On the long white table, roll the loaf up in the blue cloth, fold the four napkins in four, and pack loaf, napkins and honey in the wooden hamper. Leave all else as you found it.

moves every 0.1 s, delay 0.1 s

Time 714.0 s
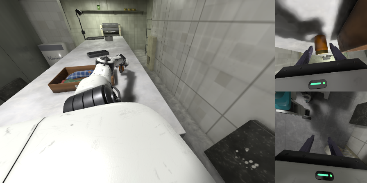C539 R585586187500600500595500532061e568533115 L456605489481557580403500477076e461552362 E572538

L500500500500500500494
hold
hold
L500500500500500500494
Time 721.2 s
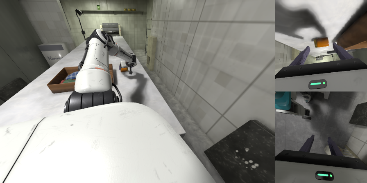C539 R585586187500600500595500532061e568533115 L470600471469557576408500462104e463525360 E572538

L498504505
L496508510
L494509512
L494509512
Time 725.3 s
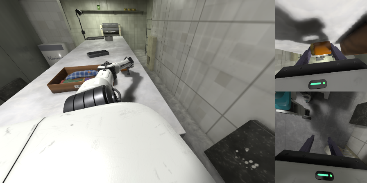C539 R585586187500600500595500532061e569533115 L464608484469557576407499462076e463558362 E572538

hold
hold
hold
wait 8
L499497495500501500500
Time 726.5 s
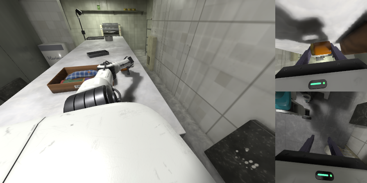C539 R585586187500600500595500532061e569533115 L464608484469557576407500462076e463558362 E572538

L503496490499502499500e485466501
L506497487498503499500e498445504
L507501483497502499500e511443504
L502501480496501500500e512452500
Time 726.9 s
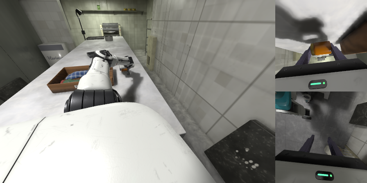C539 R585585187500600500595500532061e569532115 L466607480472558576406500465076e460544362 E572538

L502500478496501499500e509462498
L501499478496501499500
L502499478496502499500
L504498478497502499500
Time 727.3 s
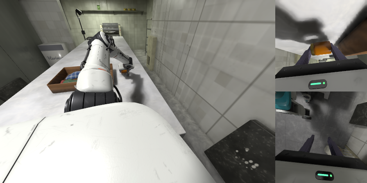C539 R585586187500600500595500532061e569533115 L467608471475563574405500468076e464527361 E572538

L505499477497502499500
L505499478496502500500
L505499478496502500500
L505500478497502499500
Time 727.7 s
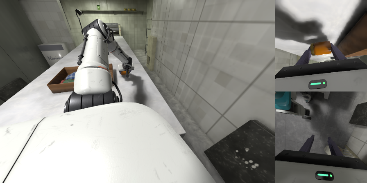C539 R585586187500600500595500532061e569533115 L469608461478567571404499471076e464517358 E572538

L504500478497502499500
L504499478497502499500
L505499478497503499500
L505500478497503499500
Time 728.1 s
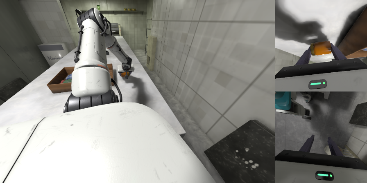C539 R585586187500600500595500532061e569532115 L472608451482570569403500474076e463509355 E572538

L504500478497502499500
L504499478496502499500
L505499478496502499500
L505500477496502500500
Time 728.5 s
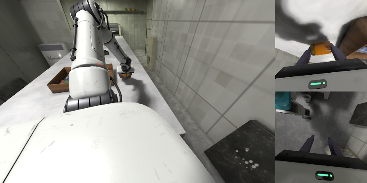C539 R585586187500600500595500532061e569533115 L474608441485574566402500478076e462503351 E572538

L503501477496503500500
L503501478496503500500
L504500478496502499500
L504500477496502499500
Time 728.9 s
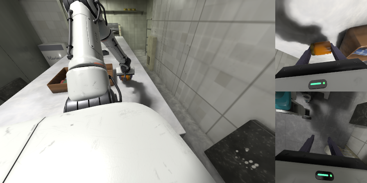C539 R585585187500600500595500532061e569533115 L476608432488578562402500482076e462499347 E572538

L504500477496503500500
L504500478496503500500
L504501478496502499500
L505501477496502499500
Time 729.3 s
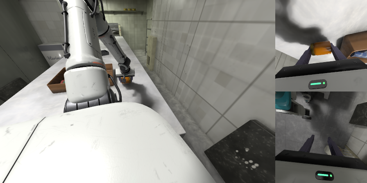C539 R585586187500600500595500532061e569533115 L477609422491581558401500486076e462494344 E572538

L504500477496503500500
L504500477496503500500
L504500478496502499500
L504500478496502499500
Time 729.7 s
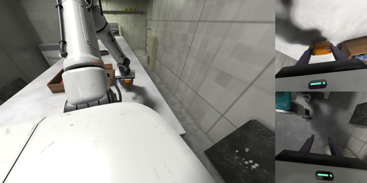C539 R585586187500600500595500532061e569533115 L479609412494584553401500490076e462490340 E572538

L503500478496503500500
L504501477496503500500
L504502478497502500500
L504505480498501500500
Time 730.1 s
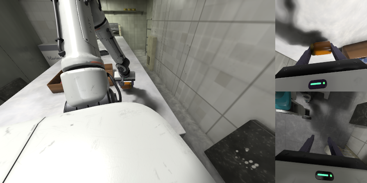C539 R585586187500600500595500532061e569533115 L481610402497587548400500494076e463487337 E572538

L503506485498501499500
L501504492
hold
L500499500
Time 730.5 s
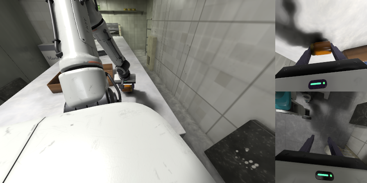C539 R585585187500600500595500532061e569533115 L482612397498588547400501495076e460487336 E572538

hold
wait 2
L500500500
L500501500
L500502499500500501500
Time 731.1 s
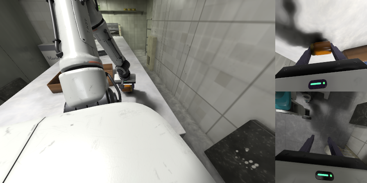C539 R585586187500600500595500532061e569533115 L482612397498588547400501495076e460487336 E572538

L500502499
hold
L500501500501500500500
hold
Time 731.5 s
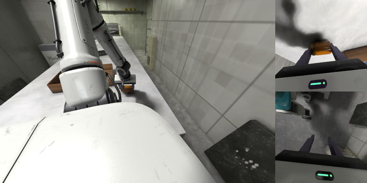C539 R585586187500600500595500532061e568533115 L482613397497589546400500495076e460488337 E572538

L500502500
hold
L500500500500500500500
hold
hold
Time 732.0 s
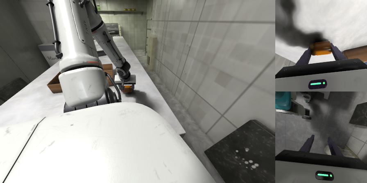C539 R585586187500600500595500532061e568533115 L482613397497588548400500495076e458488337 E572538

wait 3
L500500500500500500509
hold
L500500500499500500510
L500500500499500500504
hold
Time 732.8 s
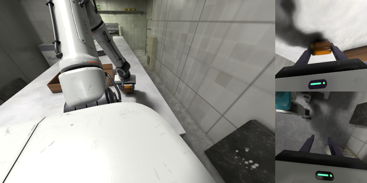C539 R585586187500600500595500532061e569533115 L482613397498588547400500495086e459488337 E572538

hold
L499500500
hold
L500500500500500500506
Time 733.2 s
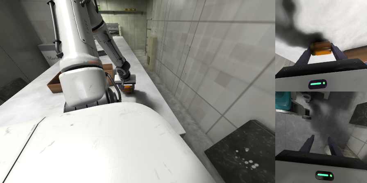C539 R585586187500600500595500532061e569533115 L482613397498588547400500495080e459488337 E572538

hold
hold
hold
L500500500500500500507
hold
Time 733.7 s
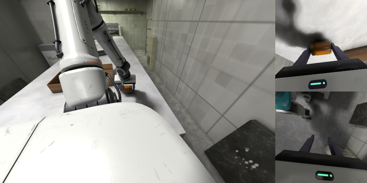C539 R585586187500600500595500532061e569533115 L482613397498588547400500495086e459488337 E572538

L500500500500500500503
hold
hold
hold
L500490494e497493491
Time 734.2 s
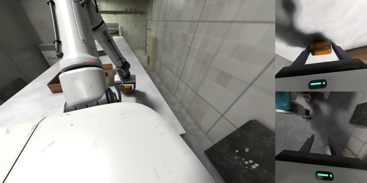C539 R585586187500600500595500532061e569533115 L482613397498588547400500495096e459488337 E572538

L500479490501499500500e500484480
L500474492501497500500e502483478
L501474498501493500500e488492483
L501474505501490501500e480500489
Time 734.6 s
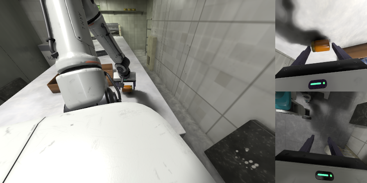C539 R585586187500600500595500532061e569533115 L482605394496588548400500492096e459483330 E572538

L500476508500487501497e484503495
L501482506501486501500e492505502
L503488504502486501500e496507508
L503495503503485502500e500509513
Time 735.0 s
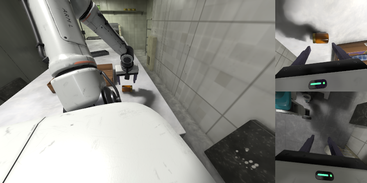C539 R585586187500600500595500532061e569533115 L482595396487587547403499474093e453484328 E572538

L502499502504485502500e504511517
L502501501504485502500e504513519
L503500500503485502500e504515520
L503501499503485503497e505517521
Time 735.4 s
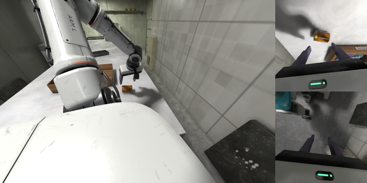C539 R585586187500600500595500532061e568533115 L484594397473584547412498453093e453488334 E572538

L503501500504485503500e507518520
L503501500504485502500
L503500499503485502496
L503500498503485503500
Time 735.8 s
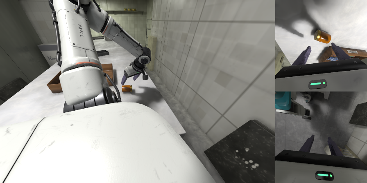C539 R585585187500600500595500532061e568532115 L485594397460581543425498434090e457495343 E572538

L503501499503485503500
L503502499503485502500
L503502499503485502500
L502504499502485503497
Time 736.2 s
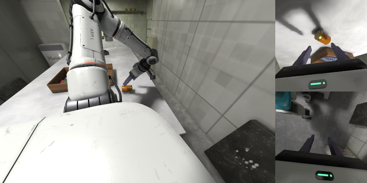C539 R585585187500600500595500532061e568532115 L486594396447577536443499418089e464499349 E572538

L502506500501485504500
L503507500501485505500
L503507499501485505500
L503507499502485504500
